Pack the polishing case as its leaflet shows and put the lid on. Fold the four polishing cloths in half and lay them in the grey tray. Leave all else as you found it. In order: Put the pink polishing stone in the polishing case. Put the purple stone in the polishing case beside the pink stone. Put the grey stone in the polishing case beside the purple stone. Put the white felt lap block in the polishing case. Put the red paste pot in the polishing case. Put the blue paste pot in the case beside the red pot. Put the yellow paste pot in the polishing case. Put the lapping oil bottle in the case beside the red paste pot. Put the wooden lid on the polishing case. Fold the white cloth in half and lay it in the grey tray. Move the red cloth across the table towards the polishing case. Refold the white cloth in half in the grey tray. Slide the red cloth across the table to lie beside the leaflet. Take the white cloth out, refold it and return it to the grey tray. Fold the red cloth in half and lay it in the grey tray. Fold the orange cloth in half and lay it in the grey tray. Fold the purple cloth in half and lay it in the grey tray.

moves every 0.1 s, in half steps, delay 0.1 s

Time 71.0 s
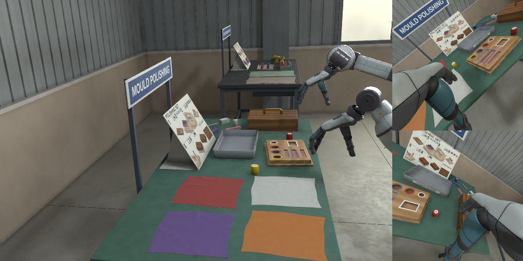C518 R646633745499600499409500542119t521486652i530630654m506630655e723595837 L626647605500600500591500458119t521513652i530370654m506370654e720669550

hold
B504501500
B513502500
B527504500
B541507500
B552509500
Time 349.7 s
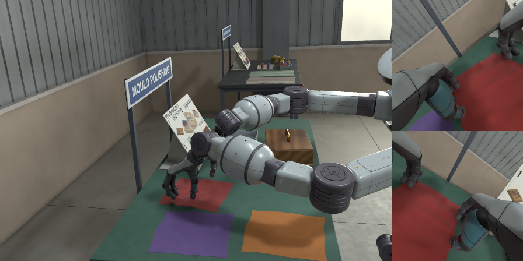C518 R497673627502600500407502536052t521522653i530594654m506594654e610617694 L477673579502600499593498464053t521478653i530406655m506405655e590634500

R522514493502504501500 L522514493502504501500
R512520496500502500500 L512518494
R506518499 L504518501
R502516501 L500514500
hold
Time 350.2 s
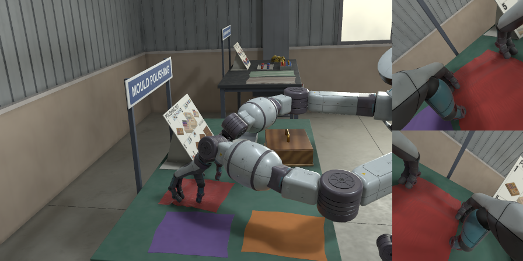C518 R502676625500600500408500539052t521522653i530594654m506594654e611618696 L482676578500600499592500462053t521478653i530406655m506405655e593637494

hold
hold
L500500500
hold
hold
R498502499 L500502500
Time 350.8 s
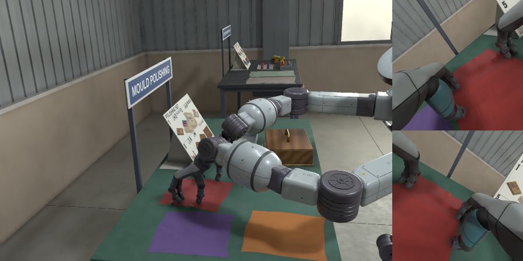C518 R502677625501600500408501539052t521522653i530594654m506594654e610619696 L482677578500600499592499462053t521478653i530406655m506405655e593637495

R498504496 L501504498
R499506494 L503508500
R499508492 L501512498
R497510493 L501514498
R498512496 L501514498
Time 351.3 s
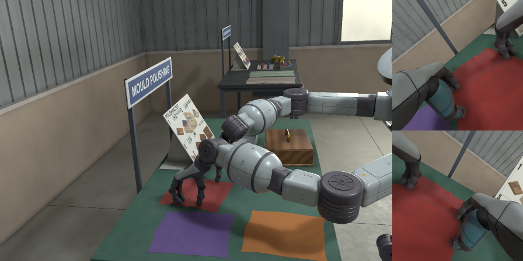C518 R501678624501600500408501539052t521522653i530594654m506594654e610620695 L482678578500600499592500462052t521478653i530406655m506406654e593638494

R500514497
R500512497 Lm500501500
L500512500
hold
R498510499m499500500
Li499501500
hold
Ri501500501 Lm500502500
Rt501500501m501500500
Lm501502500
Li500501500
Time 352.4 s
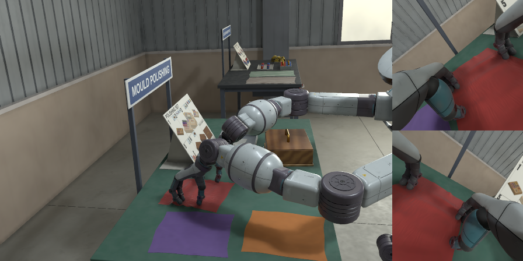C518 R501678624500600500408500539052t521522653i529594655m506594654e610620695 L483678578500600500592500461052t521478653i529406655m505405654e593638494

Ri501501500 Lt501501500
Rt500500499
Rt500503499i501497500m500498500 Lt501498500i500502500m500502500
Rt500506500i500495500m500495500 Lt500495500i500505500m500505500
R498510496t500505500i500495500
Rt500504500i500494500m500495500 Lt500495500i500506500m500505500
R500510497t500505500i500494500m500495500 Lt500495500m500505500
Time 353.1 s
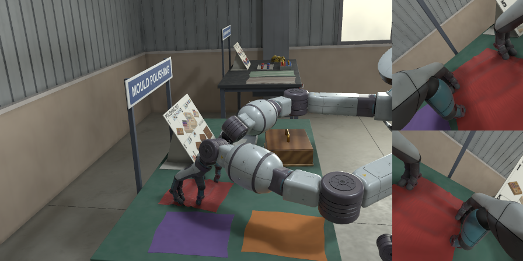C518 R501678624500600500408500539045t521526653i529592655m506590654e610620695 L483678578499600500592500462047t521475653i530406655m506410654e593638494

Ri501493500m500495500 Li500507500m500505500
Rt500504500i501492499m500495500 Lt500495500i500507499m500505500
Rt500504500i501491499m500495500 Lt500495500i500508499m500505500
Rt500505500m500495500 Lt500495500i500508499m499505500
Ri500493500m500495500 L498512499t500495500i500505500m499505500
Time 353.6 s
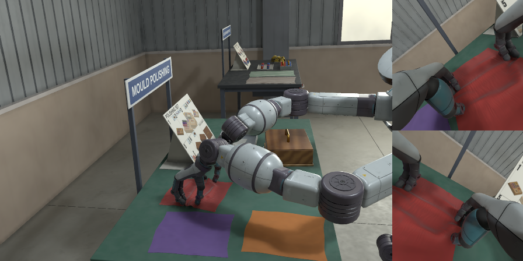C518 R501678624500600500408500539032t521532653i530586655m506582654e610620695 L483678578500600500592500462035t521470654i530413655m506418655e593638494

Rt501505500i500494500m500495500 Lt500495500i500505500m500505500
Rt501505500i500493500m500495500 Lt500494500i500505500m500505500
Rt500505500i500492499m500495500 Lt500492499i500506500m500505500
Rt500505500i500491499m500495500 L498512499t500491499i500506500m500505500
Rt500505500i500491499m500495500 Lt500491499i500506500m500505500
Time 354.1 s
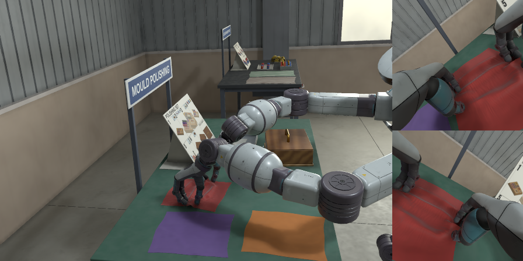C518 R501678624500600500408500539019t521538654i530581656m506574655e610620694 L483678578500600500592500462024t521466654i530419655m506426655e593638494

Rt500506500i500491499m500495500 L500510500t500494500i500507500m500505500
Rt500506500i499490499m500495500 Lt500495500i500501500m500506500
Rt500506500i499489499m500495500 L501512498t500495500m500506500
Rt500506500i499488499m500495500 Lt500495499m500506499
R503510500t500506500i500487498m500495500 Lt500495499m500502499
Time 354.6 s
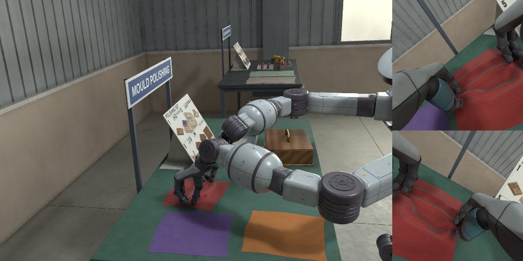C518 R501678624499600500408499539004t521547654i530577657m506566655e610620695 L482678578500600500592500462009t522457654i529422655m505433655e593638494

Rt500506499i500485497m500495499 Lt500495500
Rt500504499i500489497m500499499
R501510498t501511496i499489496m500496498 Lt500497500
Rt502520493i499484494m500493497 Lt500495500
R501510498t502526490i499480492m500491496
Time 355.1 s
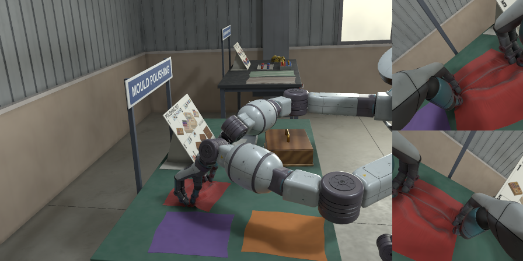C518 R501678624500600500408500539000t522551654i530568656m506563655e610620695 L483678578500600500592500462003t522451653i529422655m505434654e593638494

Lt500495500
Ri498480492m501493496 Lt500495498i500504499m500502499
Ri498480492 Lt501486495i500510497m501505498
L498512499t502478491i500515495m501508497
R500512500 Lt502478490i500513495m501508496
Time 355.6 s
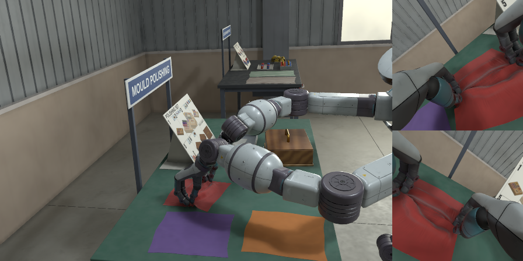C518 R501678624500600500408500539000t522552653i530567656m505561654e610620694 L483678578500600500592500462000t522446653i530427654m506434654e593638494

Rt502525490 Lt502479491i500512496
R500510497
hold
L500512500
hold
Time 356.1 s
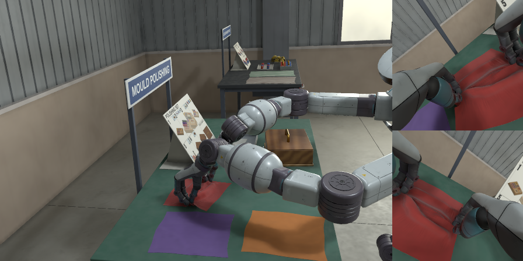C518 R501678624500600500408500539000t522552654i531567656m506561654e610620695 L483678578500600499592500461000t523445652i530427654m506435654e593638494

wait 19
R498508499 L500510497
R498502499 L500504497
R500496497 L500498497
R500488497 L500490497501500498500
R500480500 L501482498
R502476501 L500474500
R502478501 L502474501
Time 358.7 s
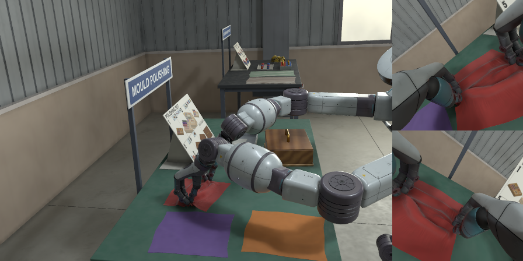C518 R501676623501600500408501538000t522552654i531567656m506561654e610619694 L483677577501600500592499462000t523445652i530427654m506436653e593637494

R500478500 L500476500
R498480499 L500480500
R498480499 L498480499
R500486500 L500484500501502498500
R500490500 L501488498
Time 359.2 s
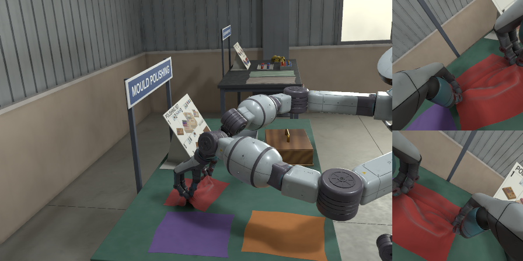C518 R501670623501600500408501539000t522552654i531567656m506561654e610617694 L483671578500600500592500461000t523445652i530427654m506436653e592635494

R500496500
hold
hold
hold
hold
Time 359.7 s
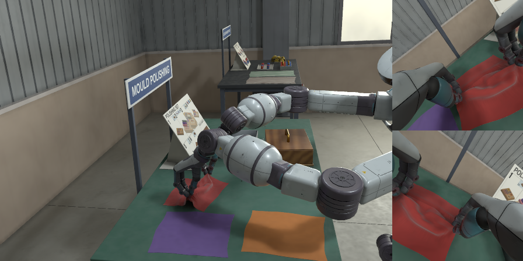C518 R501669623501600500408501539000t522552654i531567656m506561654e610616694 L483669577501600500592499461000t523445652i530427654m506436653e592635494

hold
hold
R500500500
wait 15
R500492500 L500492500
R503484500e502484501 L503484500
R506472499 L503472500
R507464497 L507464497
R507456497 L507452497e501476496
R508448499 L508446499e501472496
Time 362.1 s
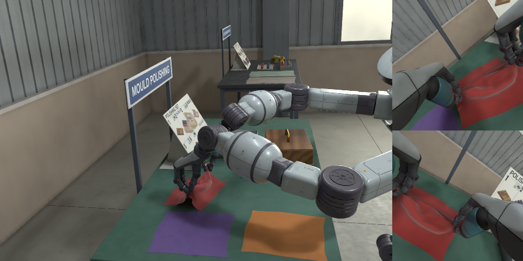C518 R502664623501600500408501539000t522552654i531567656m506561654e610613694 L483665577501600500592499461000t523445652i530427654m506436653e592633494

R512438501 L512436501e498468499
R517430507 L519430508e496468502
R528432522500498500500 L531430522500498500500
R539438539 L541440539498496499500
R546454557500496500500e536474567 L551456556498496499500
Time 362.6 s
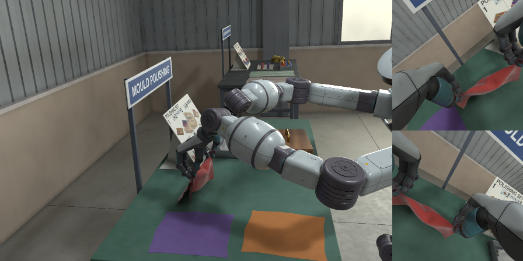C518 R506649624500600500408500538000t522552654i531567656m506561654e612606697 L487649579501600501592499461000t523445652i530427654m506436653e592626493

R549468566501496498500 L556468566500496500500
R552478573500494497500 L558480567500496500500
R553484571 L558482567498496499500e491488520
R552484573498496499500 L557484569498496499500e488484524
R552484573501496498500e553494571 L559480573500494500500e488484528
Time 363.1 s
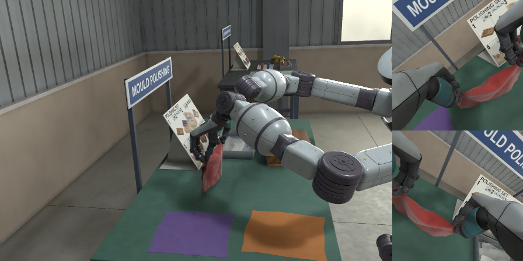C518 R518641640500600500406500535000t522552654i531567656m506561654e622602715 L501641594501600500594500465000t523445652i530427654m506436653e591622497

R550482574501494498500e554494569 L558480570e489486526
R550478572e558496567 L558480570501496498500
R552484573500496497500e559504566 L558486567500496497500
R548486575500496497500e561502562 L554484572500496497500
R544488577500496497500e562504561 L551486577500496500500
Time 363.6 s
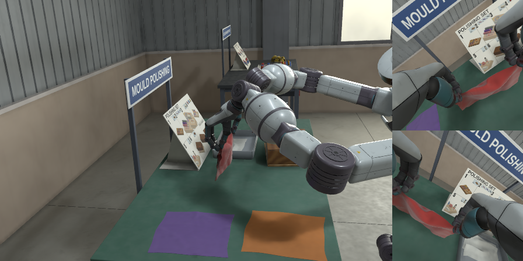C518 R531636658500600500405500531000t522552654i531567656m506561654e636602733 L516637611501600500595500469000t523445652i530427654m506436653e588619504

R540492579498496499500e561506555 L547492579500496500500
R536494581500496500500e563508554 L541494580
R534498585e564512552 L539500584500498497500
R532498583501498498500e561510545 L535496586
R531500585500498497500e559510541 L535500586500498500500
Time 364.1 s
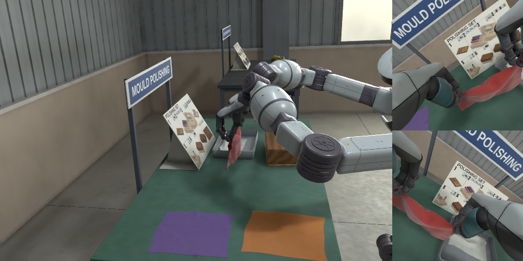C518 R541634678500600500404500528000t522552654i531567656m506561654e652604747 L527634631501600501596499472000t523445652i530427654m506436653e583615517

R531502585e563514542 L534502585
R528498586500498500500e563514539 L534498585500496500500
R529500584500498500500e561514535 L535500586
R529500584500498500500e560512532 L537500587
R531500585500498500500e566510531 L535500586499498502500
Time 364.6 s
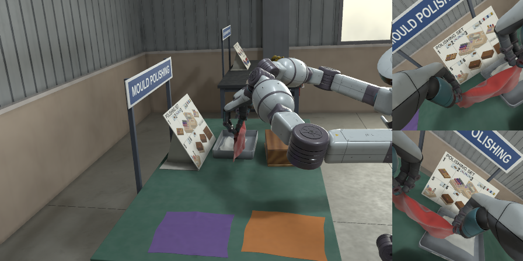C518 R548634700501600500403501526000t522552654i531567656m506561654e667607757 L536634652502600500597499474000t523445652i530427654m506436653e580613536

R531500585500498500500e563512529 L534500585
R531500585500498500500e560510525 L535500586502498501500
R529500584500496500500e556512522 L535500586502498501500
R531500585e557510520 L535500586
R532500583e556508517 L535502583500498500500
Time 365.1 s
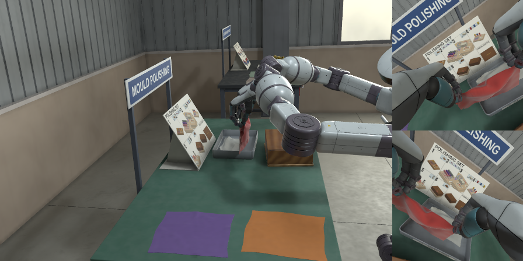C518 R556634721500600500403500524000t522552654i531567656m506561654e683609763 L544634674501600500597499476000t523445652i530427654m506436653e580611556

R527500580500498500500 L531504578
R524506570 L528514568500498500500
R518518554 L519526553
R513528541 L512538538
R506534526 L507542522
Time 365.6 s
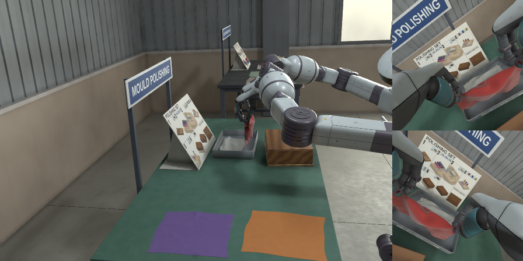C518 R563636740500600500403500522000t522552654i531567656m506561654e694612767 L552637692501600500597499477000t523445652i530427654m506436653e583610573

R502534514 L503538510502498501500
R499528504500498500500 L499528502
R500520500 L498520499e498504499
R500510500
hold
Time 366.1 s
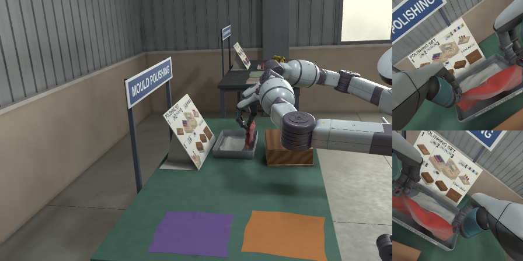C518 R563643743501600500402501521000t522552654i531567656m506561654e697615768 L552645695501600501598499478000t523445652i530427654m506436653e583615576

hold
hold
hold
R497506500 L499506502
R494512501 L496512502
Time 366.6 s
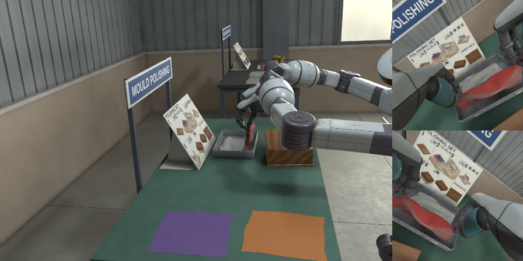C518 R563644743501600500402501521000t522552654i531567656m506561654e697615768 L552645695501600501598500478000t523445652i530427654m506436653e583615575

R492518501 L493518503
R492520501 L492520501
R492520501 L492520501
R490520503e496500499 L492518501
R490520503e494496498 L490518500
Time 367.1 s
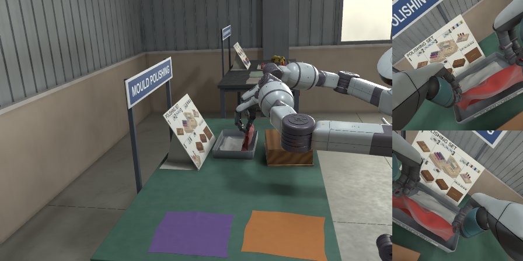C518 R562647744501600500402501521000t522552654i531567656m506561654e696616768 L551650695501600501598499478000t523445652i530427654m506436653e583617575

R489520502 L489518502
R490518500 L489518502
R492522501 L493522503
R492520504 L494522501
R490518503 L494520501
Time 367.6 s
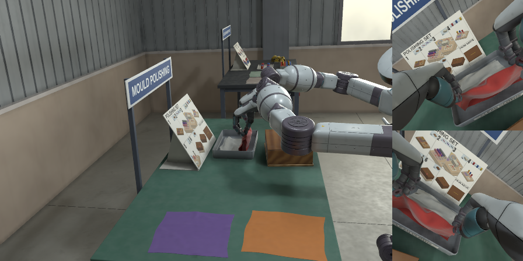C518 R559652744501600500402501521000t522552654i531567656m506561654e695617768 L548654696501600501598499478000t523445652i530427654m506436653e583619576

R489516502 L493518500
R486516502 L490516503
R485516504 L488516504
R485516504 L485516504
R485516504 L486516502
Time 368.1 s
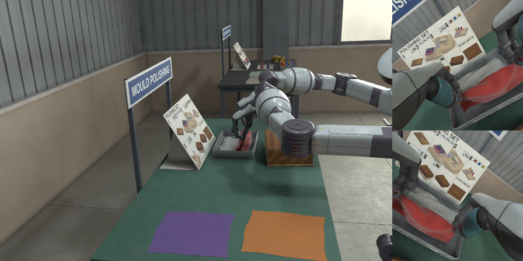C518 R556657745501600500402501521000t522552654i531567656m506561654e693618767 L546659696501600500598499478000t523445652i530427654m506436653e583622576

R485516504 L486514502
R486514502 L486514502
R486514502 L485514504
R483516503 L485514504
R483516503 L485514504e500496507
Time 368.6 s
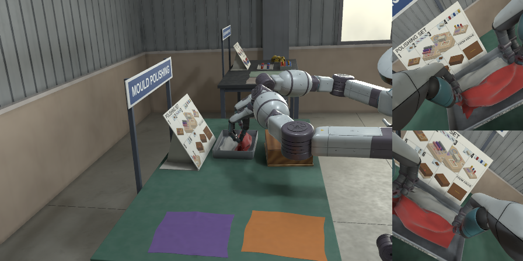C518 R553660746501600500402501521000t522552654i531567656m506561654e690619766 L543663697501600500598499478000t523445652i530427654m506436653e583624577

R485514504 L485514504e500498503
R488512504 L486512502
R490510503 L490510503
R492508501 L493506503
L497504500
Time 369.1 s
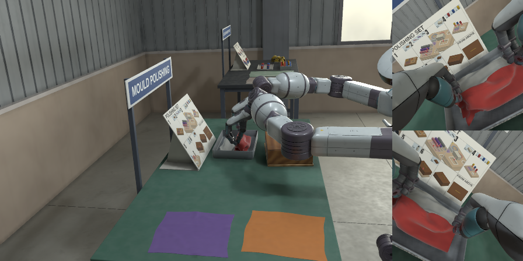C518 R549664746501600500402501521000t522552654i531567656m506561654e687620766 L539666698501600500598499478000t523445652i530427654m506436653e583625578

R498502499
hold
hold
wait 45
R503496500 L503496500
R507492500 L506492499
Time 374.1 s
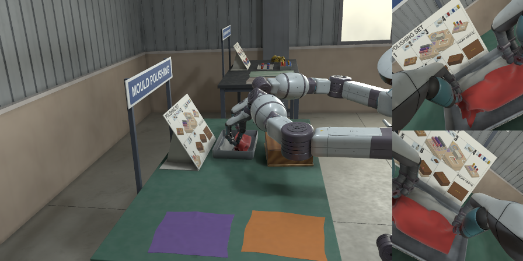C518 R548664746501600500402501521000t522552654i531567656m506561654e686621765 L539666698501600501598499478000t523445652i530427654m506436653e583625578

R511486498 L508484499
R514484498 L512480496
R517478497e517484504 L517476497
R521474495e517484504 L519474497
R523468494 L521468495
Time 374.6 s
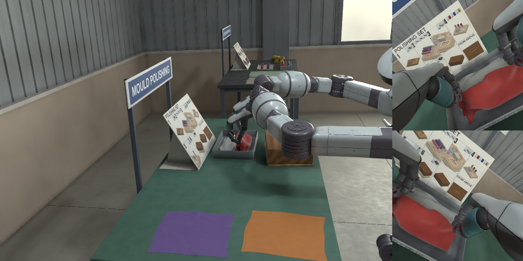C518 R551661746501600500402501521000t522552654i531567656m506561654e689619766 L541663697501600501598500478000t523445652i530427654m506436653e583624577

R526468494 L523464494498500499500
R525466496 L522464496
R523464494 L522462496
R522464496 L519462497
R521462495 L518460495e500474500
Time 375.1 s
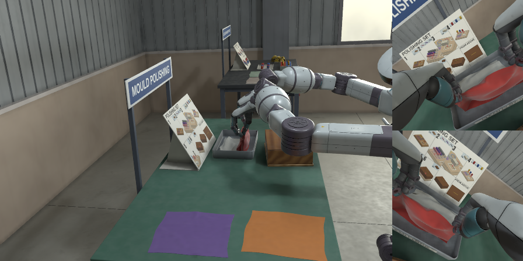C518 R557653745500600500402500522000t522552654i531567656m506561654e693617767 L547654696501600500598499478000t523445652i530427654m506436653e583620576

R518462495 L515460496e501472496
R517462497 L515460496
R515464496 L515462496
R515468496 L514466498
R512472496 L511472498
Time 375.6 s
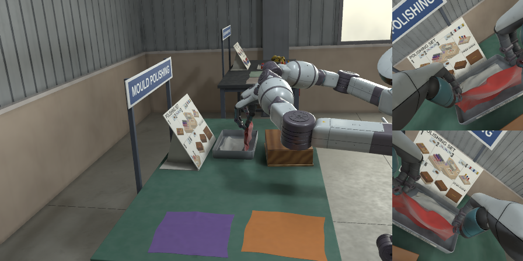C518 R562644744500600500402500522000t522552654i531567656m506561654e696615768 L551644695501600500598499478000t523445652i530427654m506436653e583614576

R510476500 L508476499
R507482500 L508482499
R504488498 L506486499
R503494500
L500498500
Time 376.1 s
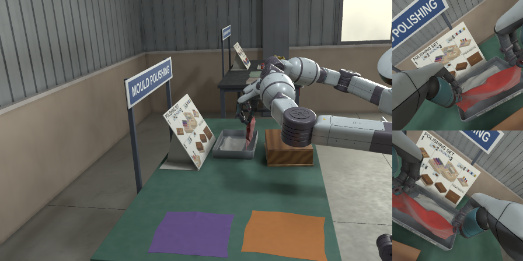C518 R564638743500600500402500521000t522552654i531567656m506561654e697614768 L553638695501600500598499478000t523445652i530427654m506436653e583611576

R500500500
hold
hold
hold
hold
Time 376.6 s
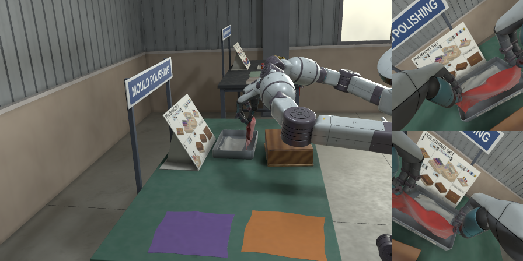C518 R564638743501600500402500521000t522552654i531567656m506561654e697614768 L553638695501600500598499478000t523445652i530427654m506436653e583611576

hold
hold
hold
hold
hold
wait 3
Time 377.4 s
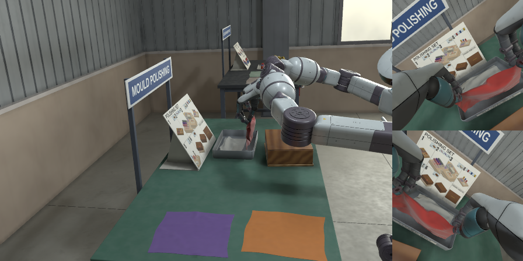C518 R564638743501600500402501521000t522552654i531567656m506561654e697614768 L553638695501600500598499478000t523445652i530427654m506436653e583611576

hold
hold
hold
R502502501 L501504498
R503506500 L503506500
R507512497e512496504 L506512499
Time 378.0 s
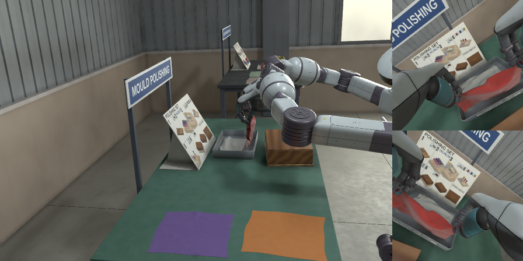C518 R564638743501600500402501521000t522552654i531567656m506561654e697614768 L553638695501600500598499478000t523444652i530427654m506436653e583611576

R510516497 L508514499
R511518498 L511520498
R512520496 L512522496
R511524498 L511526498e498508489
R507526500 L507526497
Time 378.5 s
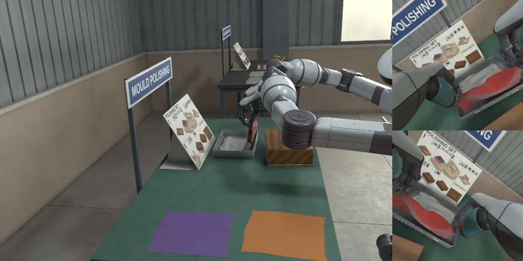C518 R567642742501600500402500521000t522552654i531567656m506561654e700614769 L556642694501600500598499478000t523445652i530427654m506436653e583614575

R497526500 L503526500
R489524502 L494528501
R483520503 L485524504
R481518503 L481520503
R478514504 L479516505
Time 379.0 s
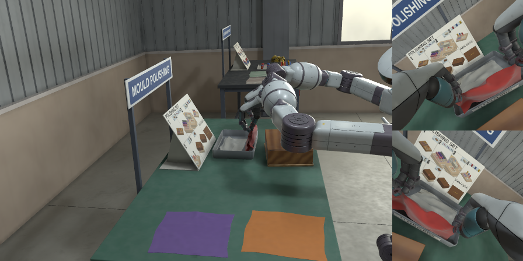C518 R566648743501600500402501521000t522552654i531567656m506561654e700616769 L555649694501600500598499478000t523444652i530427654m506436653e583616575

R477512506 L478514504
R477512506 L477514506
R477514506 L477514506
R477514506 L477514506
R477512506 L475514504
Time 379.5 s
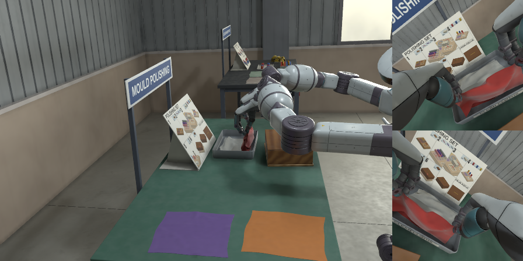C518 R560651744501600500402501521000t522552654i531567656m506561654e696617768 L550653696501600500598499478000t523444652i530427654m506436653e583619576

R477512506 L477514506
R477514506 L477514506
R478516504 L477514506e500502503
R479518505e485500497 L478516504e500502503
R482518505 L481518503e500506503
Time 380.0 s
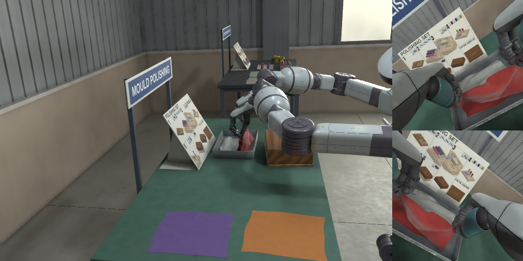C518 R554655745501600500402501521000t522552654i531567656m506561654e691618767 L544656697501600500598499478000t523444652i530427654m506436653e583620577

R482518505 L482518505e502512501
R483522503 L482520505e501510506
R482522505 L481520506
R485518504 L482520505
R488514504 L486516502
